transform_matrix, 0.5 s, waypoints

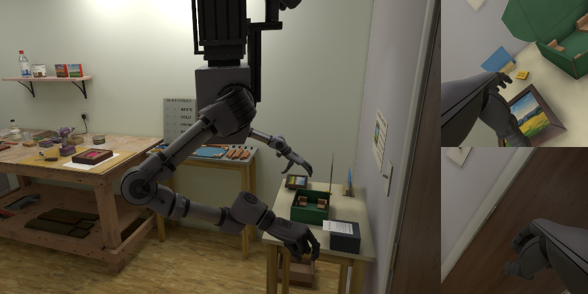R 238 -349 222, 40 -15 -91, 85 -31 42, 28, tips 15 26 125, 22 68 125, 5 68 125, -11 40 66, -27 38 59. L 356 526 84, 3 6 -100, -97 22 -2, 96, tips 15 31 112, 28 -122 113, 5 -123 115, -18 -123 111, -43 -116 93. Base. Camera 70 -1099 811, -8 94 -32, 100 8 -4
right matrix: 0.341 0.852 0.396 0.238 0.940 -0.308 -0.146 -0.349 -0.003 0.422 -0.906 0.222; gripper: 0.028; thumb: 0.015 0.026 0.125; index: 0.022 0.068 0.125; middle: 0.005 0.068 0.125; ring: -0.011 0.040 0.066; little: -0.027 0.038 0.059
left matrix: -0.223 -0.974 0.030 0.356 -0.972 0.224 0.063 0.526 -0.069 -0.015 -0.998 0.084; gripper: 0.096; thumb: 0.015 0.031 0.112; index: 0.028 -0.122 0.113; middle: 0.005 -0.123 0.115; ring: -0.018 -0.123 0.111; little: -0.043 -0.116 0.093
base: 0.000 0.000 0.000

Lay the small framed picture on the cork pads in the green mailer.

right matrix: 0.341 0.852 0.396 0.238 0.940 -0.308 -0.146 -0.349 -0.002 0.422 -0.906 0.222
left matrix: -0.222 -0.974 0.031 0.356 -0.972 0.224 0.064 0.526 -0.070 -0.016 -0.997 0.041; thumb: 0.015 0.024 0.118; index: 0.028 -0.120 0.115; middle: 0.005 -0.122 0.115; ring: -0.018 -0.121 0.112
